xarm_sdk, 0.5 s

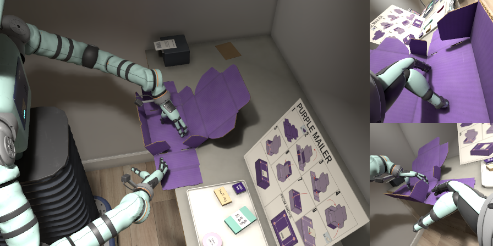R 423 -141 894, -19 91 -36, 98 19 -4, 81, tips 13 -11 103, 17 89 104, 3 89 106. L 538 27 863, 2 -2 -100, -62 78 -3, 81, tips 13 9 102, 17 -89 104, 3 -89 105. Base. Camera 392 -895 1956, 13 65 -75, 98 -21 0
right.set_servo_cartesian([422.9, -141.2, 893.6, -173.9, -68.8, 95.1])
right.set_gripper_position(850)
right.move_thumb(12.8, -10.6, 103.2)
right.move_index(17.4, 89.2, 104.0)
right.move_middle(2.9, 89.1, 105.8)
left.set_servo_cartesian([537.7, 27.1, 863.1, -178.2, 0.3, -141.6])
left.set_gripper_position(850)
left.move_thumb(12.9, 9.3, 102.4)
left.move_index(17.4, -88.9, 104.3)
left.move_middle(3.4, -89.4, 105.3)
base.move(0.0, 0.0, 0.0)

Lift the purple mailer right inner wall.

right.set_servo_cartesian([423.6, -208.5, 882.1, -179.2, -83.6, 85.6])
right.move_thumb(12.6, -10.3, 103.3)
right.move_index(18.1, 89.5, 103.9)
right.move_middle(3.9, 90.1, 104.9)
left.set_servo_cartesian([536.5, 28.3, 854.3, -179.2, 0.0, -141.5])
left.set_gripper_position(748)
left.move_thumb(13.5, 6.0, 102.9)
left.move_index(17.4, -88.8, 104.4)
left.move_middle(4.3, -83.7, 106.9)
base.move(-0.1, 0.0, 0.0)
